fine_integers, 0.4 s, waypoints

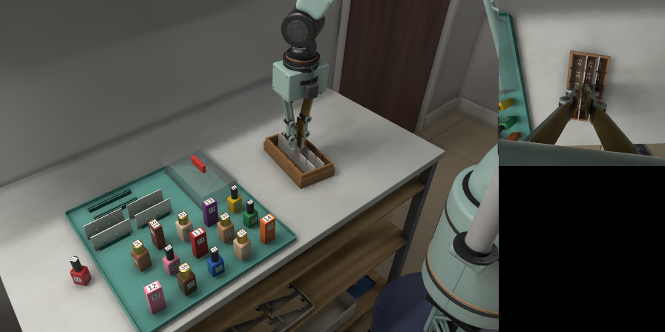R 499 267 84, 0 0 -100, -16 -99 0, 12. Base. Camera -225 958 827, 62 -45 -64, -60 -80 -2
49914,26666,8370,-31317,2470,-36,1199,0,0,0

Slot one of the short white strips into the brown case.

50794,33376,12458,-30795,6090,-23,1200,2,5,0
